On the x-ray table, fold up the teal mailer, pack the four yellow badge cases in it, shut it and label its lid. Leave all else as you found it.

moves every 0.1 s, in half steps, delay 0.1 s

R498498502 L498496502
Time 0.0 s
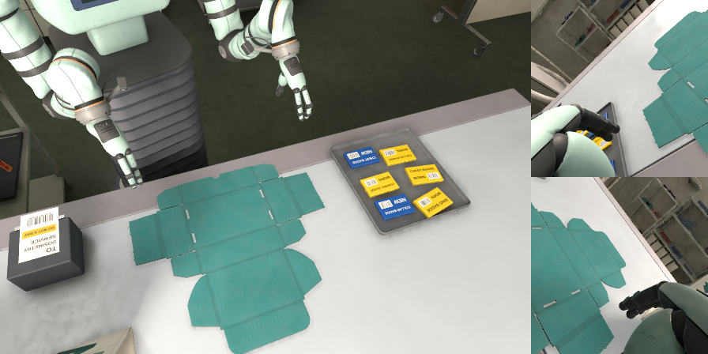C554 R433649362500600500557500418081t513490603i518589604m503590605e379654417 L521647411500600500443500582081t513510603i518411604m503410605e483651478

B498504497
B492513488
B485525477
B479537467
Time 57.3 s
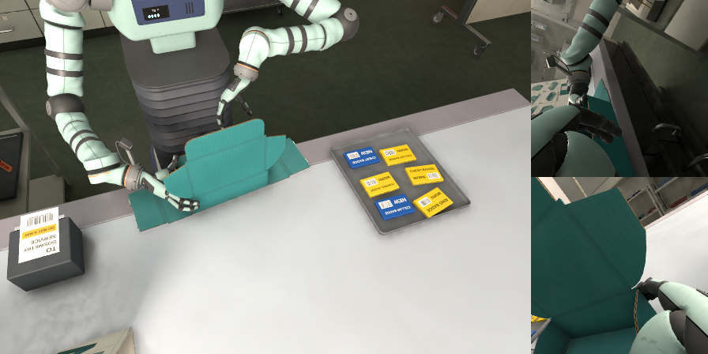C554 R460676374586520547545513412081t515468589i518610590m504611591e367674432 L488674426518593468580504559077t513507604i518419605m503416605e561636486

R500502502t490501500 L563522533482494539500t500492500i500504500m500505500
L557528527478494545500t499500500i500501500m501500500
Rt490501500i501499501 L555532525478494549500t500495500i500509500m500503500
Rt490501500 L555534525476494549500t500503499i500501500m500502500
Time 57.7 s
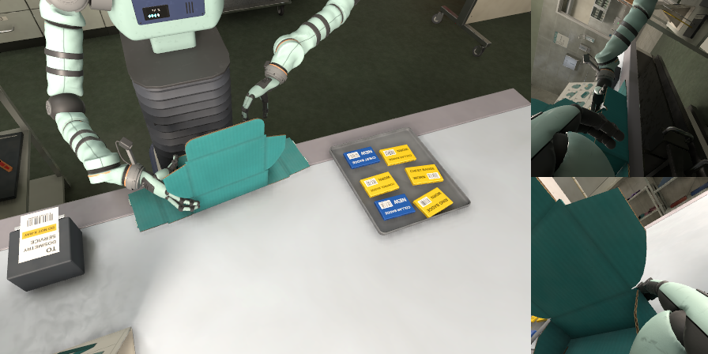C554 R460676374586520547545513412081t514468589i517610590m504611591e367673432 L501680433491589456572536560062t513498605i518424605m504422605e567627516

L555534523476494549500t500501499
Rt489502500 L555536523476494551500
L551536522478494549500t499500500i500501500m500501500
L539528520482494539500t500487500i500509500m500505500
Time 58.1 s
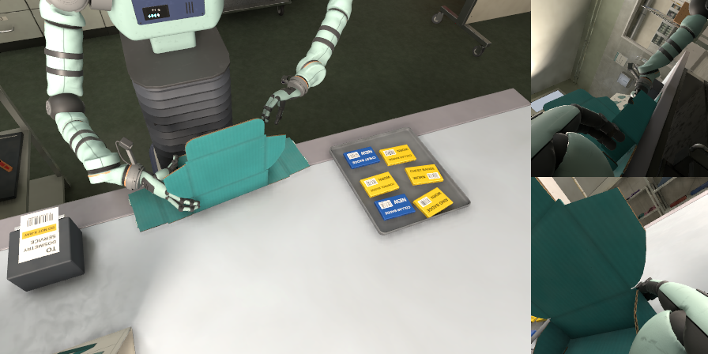C554 R460676374586520547545513412081t514468589i518610590m504611591e367673432 L513687437462571441549570552061t513498605i518426605m503425605e565628527

L525518513489496527500t500499500i500499500m500501500
Rt488502500 L512506507493498514500t500497500i500501500m500501500
L502500502t500505499i500495500m500497500
Ri500499500 Lm500498500
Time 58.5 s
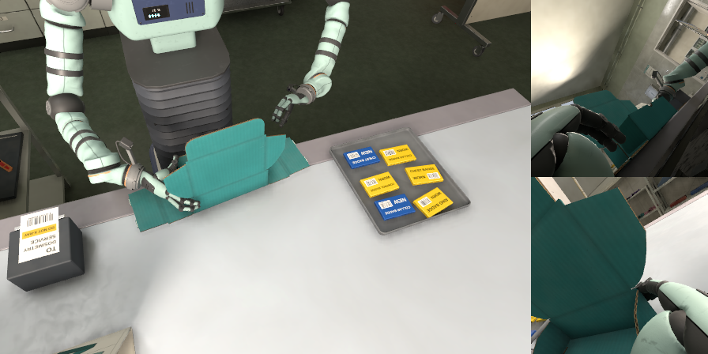C554 R461676374586520547545513412081t514469588i518610590m504611591e367673432 L518690440452559435535581547054t513494605i518428606m503427605e563634529

hold
Lt500501500
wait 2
Rt488502500 L496496498
hold
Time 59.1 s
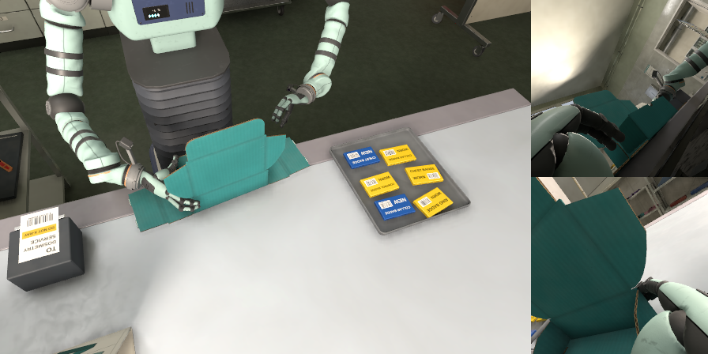C554 R461676374586520547545513412081t514469588i518610590m504611591e367673432 L518690440453559435535581548059t512496604i518426606m503425605e563634529

hold
hold
R500504504496498498500
hold
R502504504498496498500
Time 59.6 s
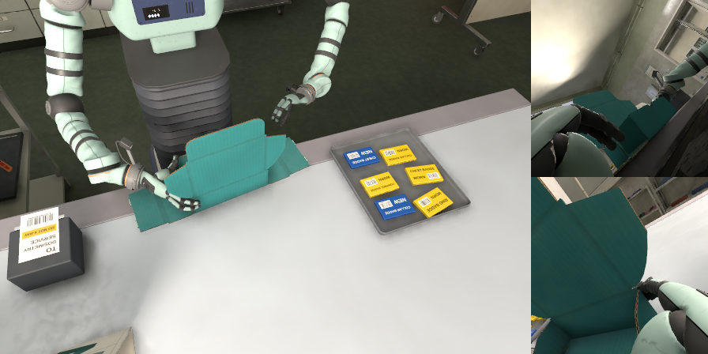C554 R461676374586520548546513412081t514469588i518610589m504611591e367673432 L517690439453559435535581548059t512496604i518426606m503425605e563634529

R502502504498494498500t487502501i500500501
R502502504496494496500
R502504504496494496500
R502504504496494498500
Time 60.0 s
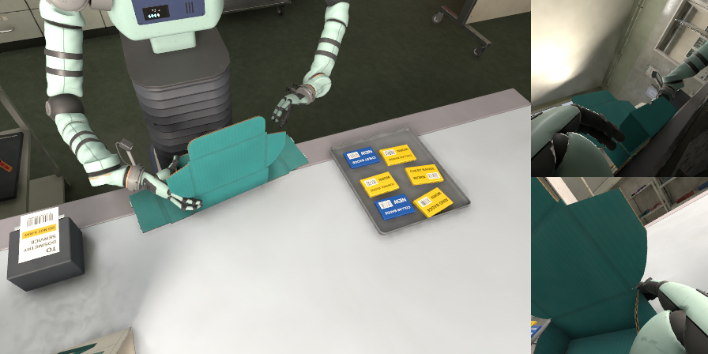C554 R461676375584519551549513414081t513469590i518611589m504611591e368673430 L517690439453559435535581548059t512496604i518426606m503425605e563634529

Rt487502499
hold
hold
R500504502t487501499 L500514498496500504500
R500504500i500498501 L502534496490500508500
